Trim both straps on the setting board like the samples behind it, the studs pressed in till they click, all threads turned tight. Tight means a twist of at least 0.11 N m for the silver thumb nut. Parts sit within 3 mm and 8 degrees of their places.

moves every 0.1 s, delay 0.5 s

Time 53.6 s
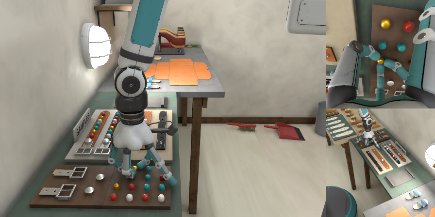C523 R481609400500600500424500435012t500486632i609464633m508512632r492511632l389464631e520452406

Ri495502504l506502505
R501496501i495502504m497496497r503496497l506502505
R501491501i495502504l506502505
R500486502
R501483504
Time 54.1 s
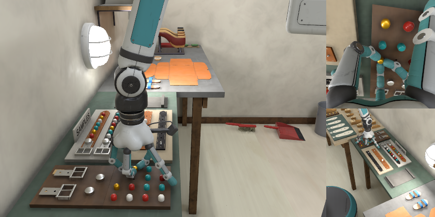C523 R481609400500600500424500435010t500487632i608465634m508511632r492511632l391465633e520452406

R502482509500502500500
R502483515500504500500i500500499
R503488523500507500500
R503493530500509500500
R503496540500512500500
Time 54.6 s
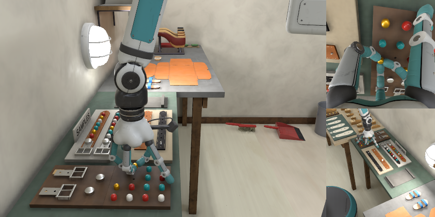C523 R481606400500600500424500435010t500488632i600468640m507511632r492510632l399467639e521449407

R503498547500514500500
R504499552500515500500
R504499553501516500500
R504499554501517500500
R504499554500516500500
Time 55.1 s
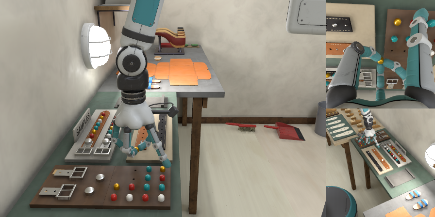C523 R481599410500600500418500442010t500488632i595469643m507511632r492510632l400468640e522443414

R504499554500516499500
R504499554501516499500
R504500552501516498500
R503500549501515498500
R503503540501511498500
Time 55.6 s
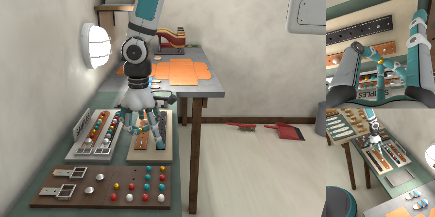C523 R482599437500600500405500468010t500488632i595469643m507511632r492510632l400468640e523442432

R503506530500506498500
R501510518500503498500
R501512509
R501508503501500499500
hold
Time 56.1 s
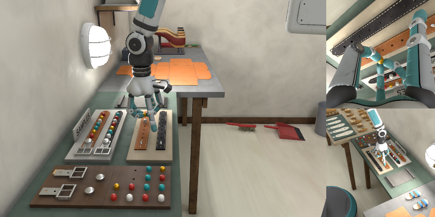C523 R483599467503600500400503499010t500488632i595469643m507511632r492510632l400468640e526447452

hold
hold
R501500500t500503498m498497498r503497498
R501502500r502498498
R501502500t500502499i506498496m499498499r502498499
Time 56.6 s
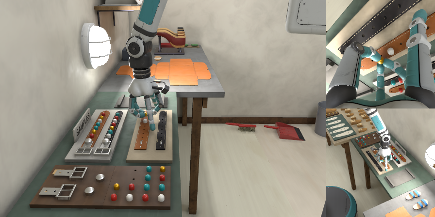C523 R484604474506600500400506503010t500488632i595469643m507511632r492510632l400468640e526452455

R501502500t500501499i507498495l499500499
R501502500i507497495m499499499r501499499l497499498
R501502500i507497495
R501502500i507497495
R501502500t500501499i507498495l497499497
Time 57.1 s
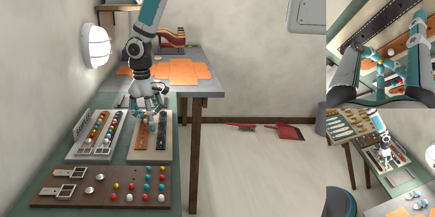C523 R484605474506600500400506503010t500487632i595469643m508511632r492511632l400468640e526453455

R501501501r501499499
R501501501i503499497l497499497
hold
Rl495498496
Ri503499497
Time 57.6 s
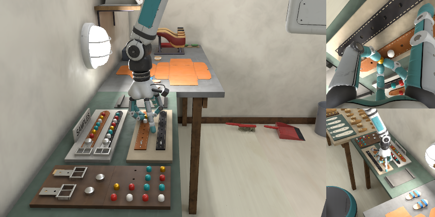C523 R484606474506600500400506503011t500487632i603466638m508511632r492511632l397467638e525454455

Rl495498496
Rt500501500i504499497l497499497
Ri502500499m499500500r500499500l500501500
Rt500499500i501500500m500501500r500501500l502501501
Ri499500500m501501500
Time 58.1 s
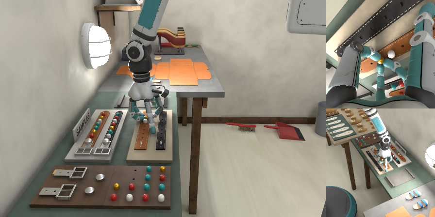C523 R484607474506600500400506503011t500486632i602467638m508511632r492511632l397466638e525455455

Rt500499500m501501500r499501500
Rt500498500m501501500r499501500
Rt500497500m502503500r498503500l497499498
Ri504499497r498503500
Rl496498497
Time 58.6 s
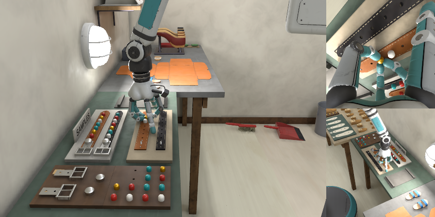C523 R484607474506600500400506503012t500486633i603467638m508511632r492511632l400468640e525455455

hold
Ri505498496
Ri505498496
Ri506498496
Ri503499498
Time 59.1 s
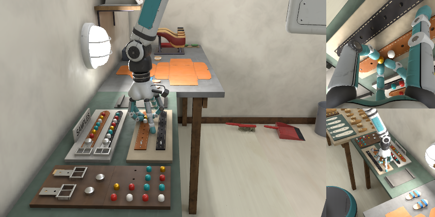C523 R484607474506600500400506503019t500482633i599468640m510514632r490514632l400468640e525455455

Rt500499500i505499496l495499496
Ri506498495l492498493
R501498500m501501500r500501500
R501494500500500502500i507498494l494498495
R502489500500500503500i504499496
R502486499500500503500i504499496
R502484497500500502500
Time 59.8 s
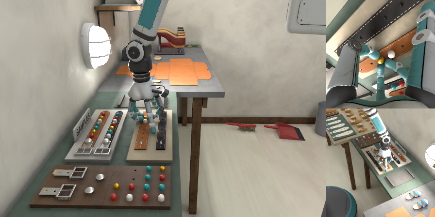C523 R484607474506600500400506503020t500482632i604466637m510515632r489515632l399467639e525455455

R502484490500499503500l496499497
R504486482500497503500
R505491473500494501500l496499497
R506495466499490500500l496499497
R506497457499486500500l496498496
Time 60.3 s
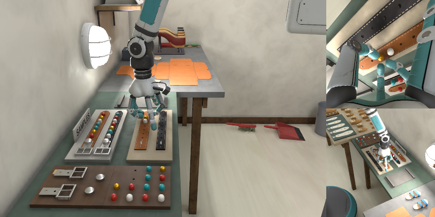C523 R484603474503600500400503503022t500481632i610464631m511515632r489515632l395466636e526450455

R508498450500483500500l496498496
R508499447500482500500
R508499447500482500500
R508500447499482500500
R508499447499481500500
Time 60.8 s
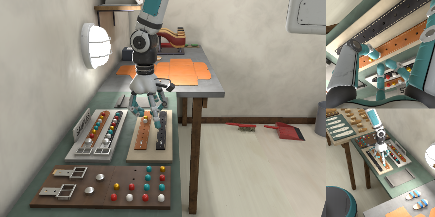C523 R485598462500600500400500494022t500481632i613463629m511516632r489515632l391465633e526442448

R508499447500482500500
R508499447500482501500
R508499447499482500500
R508499448499482500500
R508499447499482500500
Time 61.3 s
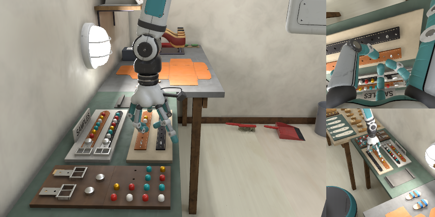C523 R489597434500600500407500462022t500481632i613463629m511516632r489515632l389464630e524439430

R508499447500481500500
R508499447500482500500
R508499448499484500500
R508499454499489500500
R506499462499494500500
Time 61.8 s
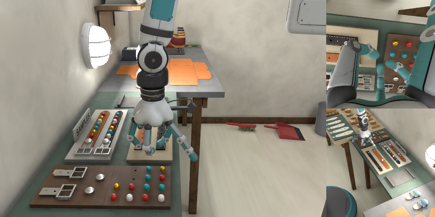C523 R493597406500600500426500433022t500481632i613463629m511516632r489515632l388464630e524438410

R503499478499497500500
hold
R501499501
hold
hold
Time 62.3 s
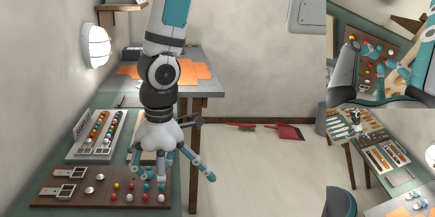C523 R497597378500600500449500414022t500481632i613463629m511516632r489515632l388464630e529438390

hold
R501510500
R501521501
R501523501
R501517501
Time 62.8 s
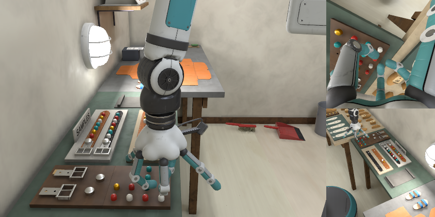C523 R498598372500600500451500413022t500481632i613463629m511516632r489515632l388464630e530439387

R501512500
R501508500
R501504501
R501501501
hold
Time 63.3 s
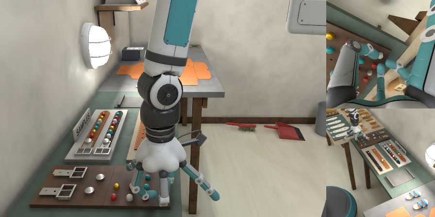C523 R498606372500600500451500413022t500481632i613463629m511516632r489515632l388464630e528447386

Rr499500501
Rt500501501m499499501r500499501
Rt500504501m497497501r502496501
Rm497496500
Rt500505500m497496500r503496500
Rt500505500m497496500r503496500
Rt500500501m497496500r503496500
Rt500501499m500499499r500499499
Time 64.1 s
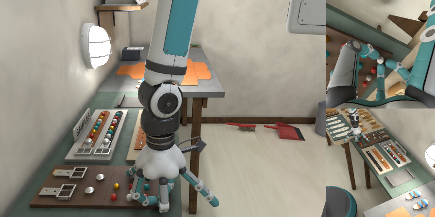C523 R498609372500600500451500413021t500482632i613463629m511515632r490515632l388464630e527449386

Rt500503497i497501503m499498497r501498497l501500500
Rt500506495i494502505m497497496r503497496l504501503
Rl507502506
R502499500i494502505r503496497l506502505
R502496500i494502505m497496497l507503505
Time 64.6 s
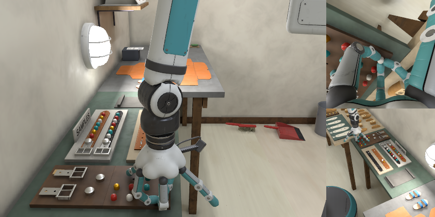C523 R498609372500600500451500413011t500487633i613463629m508511633r492511633l388464630e527449386

R502492500i494502505
R502486502i494502504l505502504
R502483504500501500500i494502504
R501482509500502500500t500505497i494502504
R501483516500504500500i493502504
